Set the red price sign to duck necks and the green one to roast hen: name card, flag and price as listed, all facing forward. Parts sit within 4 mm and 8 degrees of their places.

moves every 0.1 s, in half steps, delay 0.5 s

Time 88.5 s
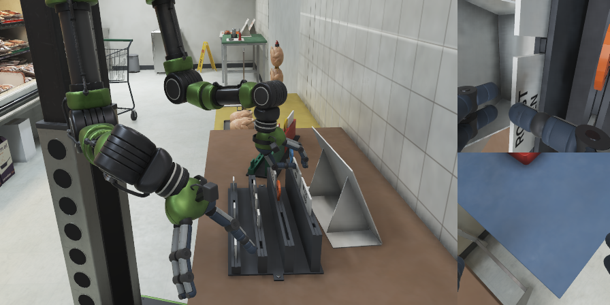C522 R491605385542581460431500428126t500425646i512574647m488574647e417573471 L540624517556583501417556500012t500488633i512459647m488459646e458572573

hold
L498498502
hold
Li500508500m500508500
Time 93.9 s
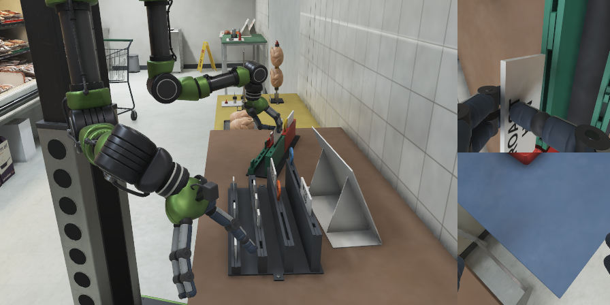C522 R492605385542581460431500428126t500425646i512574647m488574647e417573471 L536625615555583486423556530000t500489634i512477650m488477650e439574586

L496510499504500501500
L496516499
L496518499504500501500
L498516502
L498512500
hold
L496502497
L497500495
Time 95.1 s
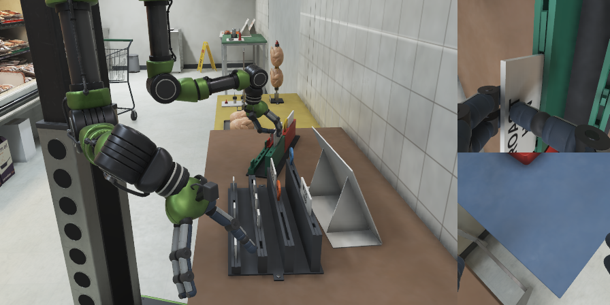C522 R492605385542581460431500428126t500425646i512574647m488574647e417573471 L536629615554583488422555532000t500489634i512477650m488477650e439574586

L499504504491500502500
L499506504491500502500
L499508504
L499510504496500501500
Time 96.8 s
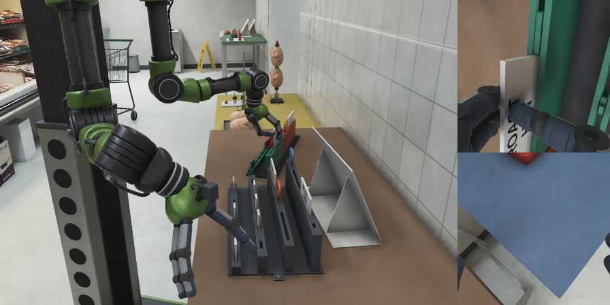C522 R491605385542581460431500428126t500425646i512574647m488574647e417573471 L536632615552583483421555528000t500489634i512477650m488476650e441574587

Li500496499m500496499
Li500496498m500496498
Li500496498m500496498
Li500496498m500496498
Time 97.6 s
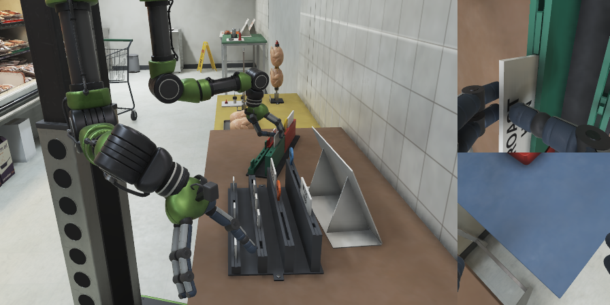C522 R492605385542581460431500428126t500425646i512574647m488574647e417573471 L536632615552584483421555528009t500489633i512463649m488463648e441574587

L494480501
L491460502
L489448496
L489448484
L487456451500498500500
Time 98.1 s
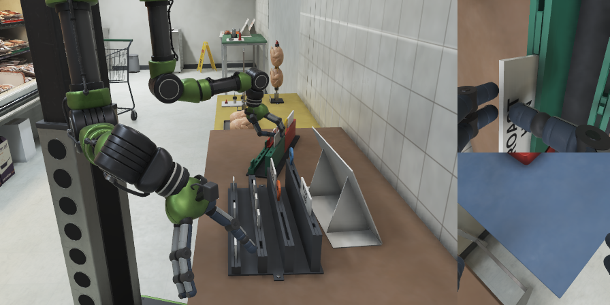C522 R492605385542581460431500428126t500425646i512574647m488574647e417573471 L536632615552584483421555528012t500489633i512459647m488459646e441574587

L487464418500496500500
L485472385500494500500
L484476367498494500500
L482480356498492500500
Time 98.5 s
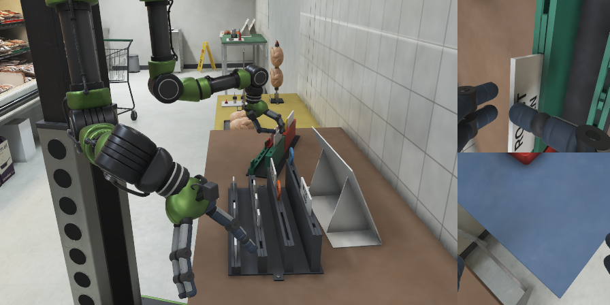C522 R492605385542581460431500428126t500425646i512574647m488574647e417573471 L535627615552584483421555528012t500489633i512459647m488459646e440574586

L481482352498490500500
L481484352498488500500
L481486350496484499500
L481488350496482499500
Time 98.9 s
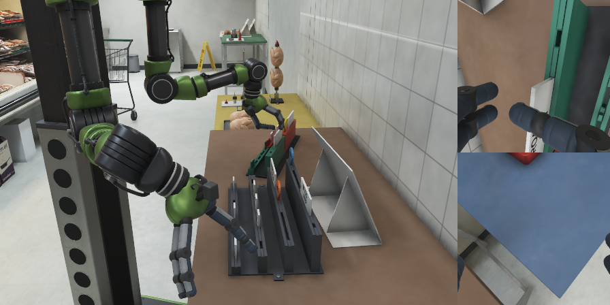C522 R492605385542581460431500428126t500425646i512574647m488574647e417573471 L534621602553584485421555527012t500489633i512459647m488459646e434574585

L482490348496478499500
L482492348496478499500
L482496348496478499500
L482498348496480499500
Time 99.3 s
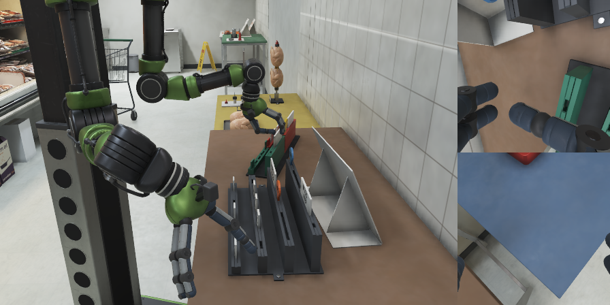C522 R491605385542581460431500428126t500425646i512574647m488574647e417573471 L531618579554584488419555522012t500489633i512459647m488459646e430573589

L482500348496484499500
L482504346498486500500
L482506348498490500500
L484508348498492500500
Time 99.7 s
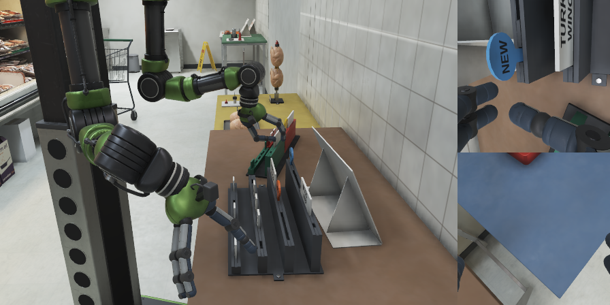C522 R492605385542581460431500428126t500425646i512574647m488574647e417573471 L529617555555583494418556512012t500489633i512459647m488459646e436574590

L483510354498494502500
L484516377498494502500
L487518404
L491514441
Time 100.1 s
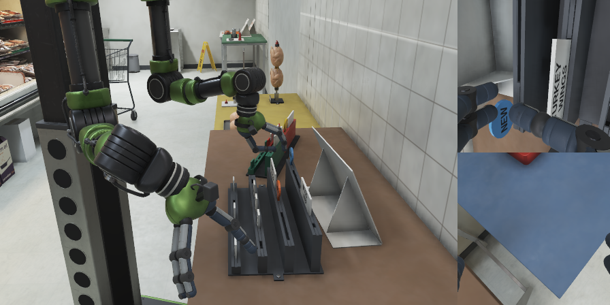C522 R492605385542581460431500428126t500425646i512574647m488574647e417573471 L527617531556583499417556504012t500489633i512459647m488459646e446574584

L495508471
hold
hold
hold
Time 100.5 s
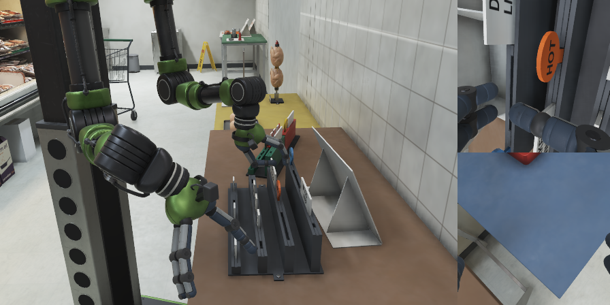C522 R492606385542582460431500428126t500425646i512574647m488574647e417573471 L525619509556583501417556500012t500489633i512459647m488459646e454572573

hold
hold
L500514502
L498528502
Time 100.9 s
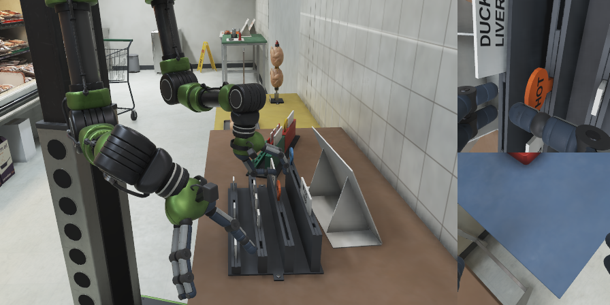C522 R491606385542581460431500428126t500425646i512574647m488574647e417573471 L524621503556583501417556499012t500489633i512459647m488459646e455572571

L497542504
L497546504
L501542504
L506534503
L506520503
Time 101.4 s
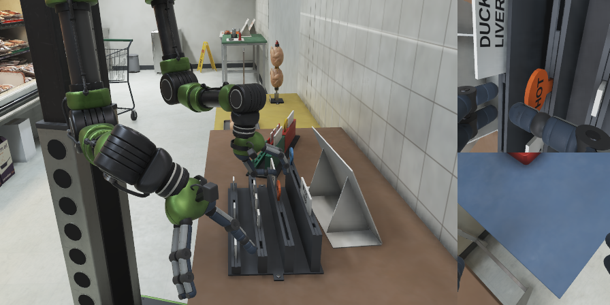C522 R491606385542581460431500428126t500425646i512574647m488574647e417573471 L524622503556583501417556499012t500489633i512459647m488459646e455572571

hold
hold
hold
hold
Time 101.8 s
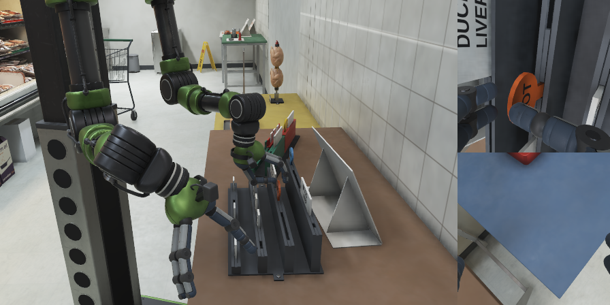C522 R491605385542581460431500428126t500425646i512574647m488574647e417573471 L524629503556583501417556499012t500489633i512459647m488459646e455572571

hold
Li500508500m500508500
Li500504501m500505501
Li500504502m500504502
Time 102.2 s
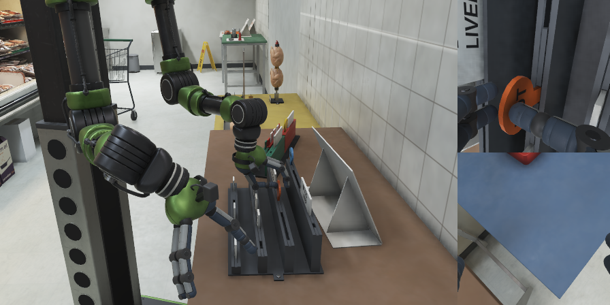C522 R491605385542581460431500428126t500425646i512574647m488574647e417573471 L525631503556583501417556499012t500489633i512459647m488459646e455572571

Li500504502m500504502
hold
Li500505501m500505501
Li500506500m500506500
Li500506500m500506500
Li500507500m500506500
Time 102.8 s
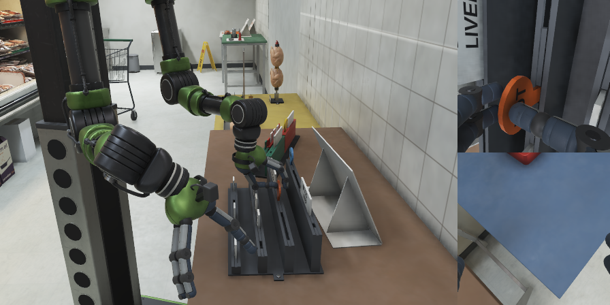C522 R491606385542581460431500428126t500425646i512574647m488574647e417573471 L525631503556583501417556499007t500489633i512464648m488464648e455572571

Li500506500m500506500
Li500507500m500506500
Li500507500m500506500
Lt500499501i500507499m500506500
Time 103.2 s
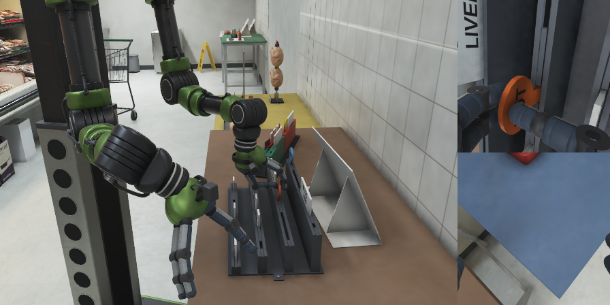C522 R491606385542581460431500428126t500425646i512574647m488574647e417573471 L525631503556583501417556499001t500489633i512471649m488471649e455572571

Lm500507499
L500492502t500497500
L500476502t500497499
L497462507t500496498
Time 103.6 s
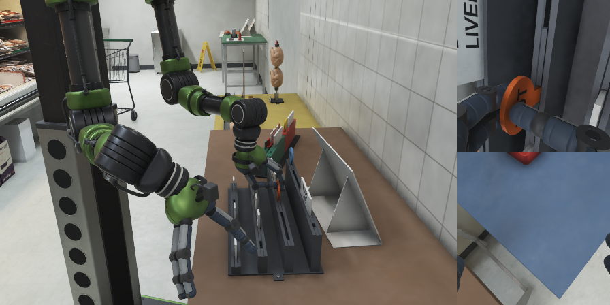C522 R491605385542581460431500428126t500425646i512574647m488574647e417573471 L525631503556583501417556499000t500489633i512476650m488476649e455572571

L493456517498500502500t500496496
L482458539499502504500
L473462566497504504500
L462466593499506504500
L458468614497508504500
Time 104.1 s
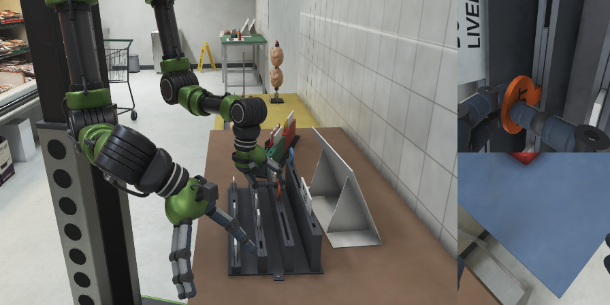C522 R491606385542581460431500428126t500425646i512574647m488574647e417573471 L525629503556583501417556500000t500489634i512476650m488476650e455572571

L458472628500512502500
L462476635500514502500
L474480640500516500500
L488484640500520498500
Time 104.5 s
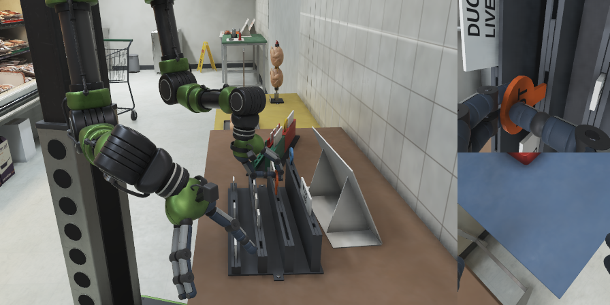C522 R492606385542582460431500428126t500425646i512574647m488574647e417573471 L522623509554584499416554500000t500489633i512476650m488476650e450573578

L504488641501522496500
L520494640501522496500
L531498638501520496500
L539502638503518496500
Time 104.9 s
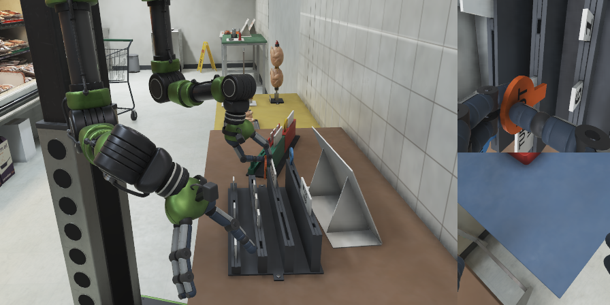C522 R491605385542581460431500428126t500425646i512574647m488574647e417573471 L516619529553585495415553505000t500489633i512476650m488476650e438574591

L544506636503516496500
L543510638503514496500
L540514636503512496500
L536516635503510496500
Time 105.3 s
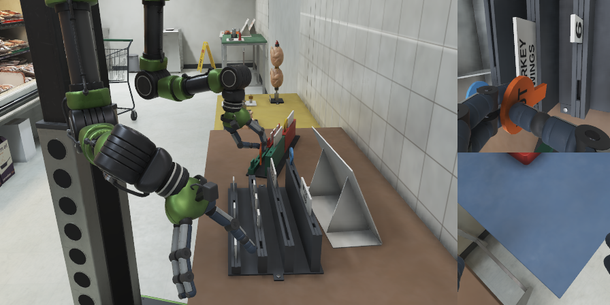C522 R491605385542581460431500428126t500425646i512574647m488574647e417573471 L517617550553584488417554515000t500489633i512476650m488476650e426572595

L530520622502508498500
L522524600
L516522568502502498500
L507516538
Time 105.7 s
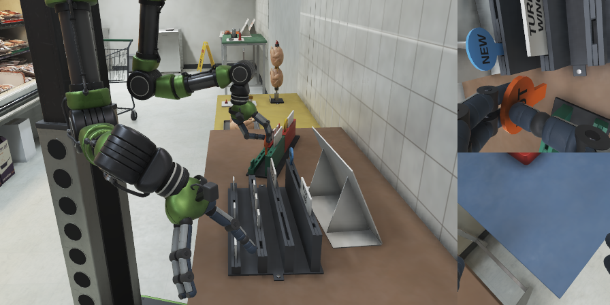C522 R492605385542581460431500428126t500425646i512574647m488574647e417573471 L523618572553583483420555523000t500489633i512476650m488476650e424572589

L503508519
hold
hold
hold
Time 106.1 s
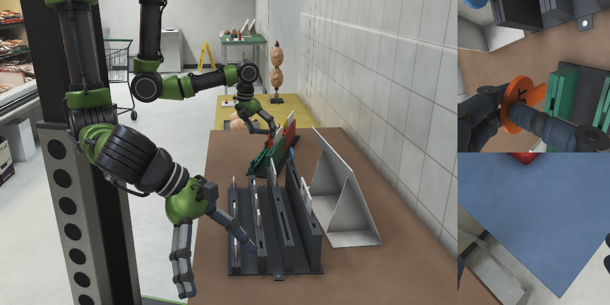C522 R492605385542581460431500428126t500425646i512574647m488574647e417573471 L528621590552583481421556526000t500489633i512476650m488476650e427573585

hold
L500508500502500500500
L498516500504500499500
L498524500
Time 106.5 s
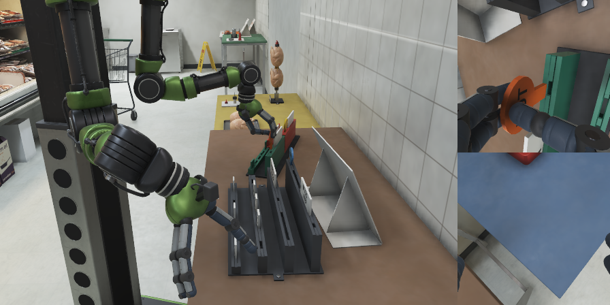C522 R491605385542581460431500428126t500425646i512574647m488574647e417573471 L528623593553583482422556527000t500489633i512476650m488476650e428573585

L496528501
L498528502
L498528502
hold
hold
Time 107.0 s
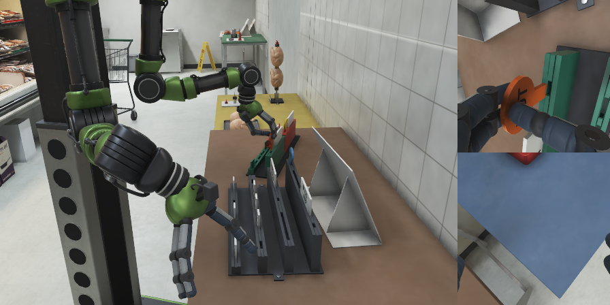C522 R492605385542581460431500428126t500425646i512574647m488574647e417573471 L529625593553583483422556528000t500489633i512476650m488476650e427573585

hold
hold
Lt500499500i500493500m500493500
Li500491501m500491501
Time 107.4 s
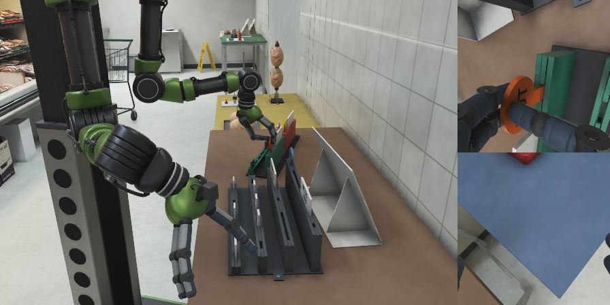C522 R491605385542581460431500428126t500425646i512574647m488574647e417573471 L528629593553583483422556528000t500489633i512476650m488476650e427573585

L500500502i500490501m500490501
Li500493500m500493500
Lt500501500i500496499m500496499
L498500502i500496499m500496499
Li500496499m500496499
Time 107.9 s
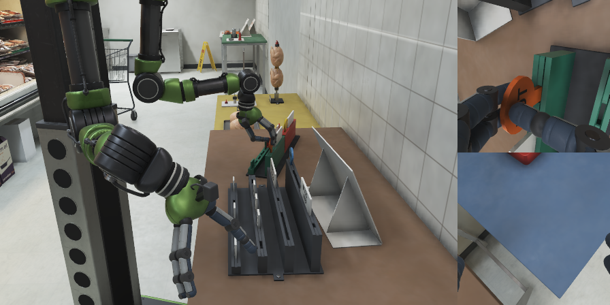C522 R491605385542581460431500428126t500425646i512574647m488574647e417573471 L528629593553583483422556528000t500488633i512473650m488473650e427573585

Li500496498m500496498
Li500496498m500496498
Li500496498m500496498
Li500498499m500498499
